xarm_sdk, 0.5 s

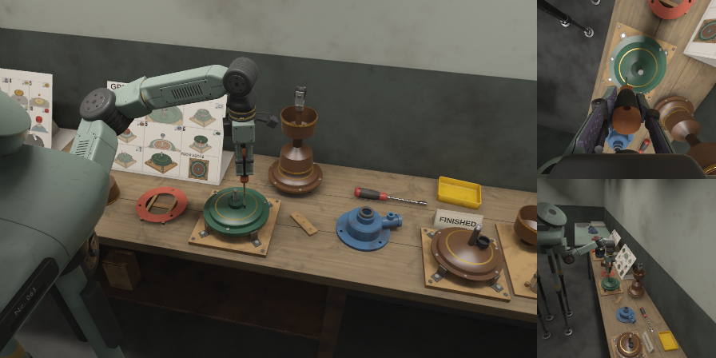R 593 -284 258, -1 0 -100, 94 34 0, 31. Base. Camera -224 -529 934, 74 16 -65, 22 -98 1
arm.set_servo_cartesian([593.2, -283.5, 257.7, -179.8, -0.4, 110.0])
arm.set_gripper_position(216)
base.move(0.0, 0.0, 0.0)

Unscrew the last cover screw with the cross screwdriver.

arm.set_servo_cartesian([622.5, -300.7, 258.6, -179.9, -0.2, 45.5])
arm.set_gripper_position(151)
base.move(0.0, -0.2, 0.0)
